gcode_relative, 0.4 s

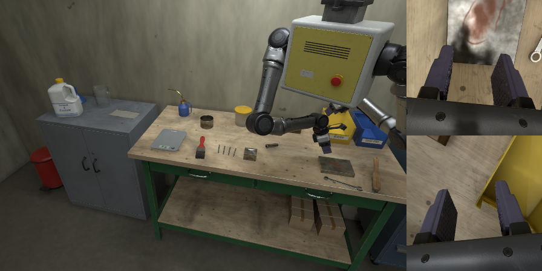R 396 38 202, 19 48 -86, 93 -38 0, 46. L 164 -50 107, 21 -41 -89, -90 -43 -2, 46. Base. Camera -1036 -307 869, 60 58 -55, 69 -72 0

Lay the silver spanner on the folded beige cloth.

T2 G91 G1 X-11.9 Y-20.4 Z-3.3 A-0.3 B0.0 C-1.6 S48.5
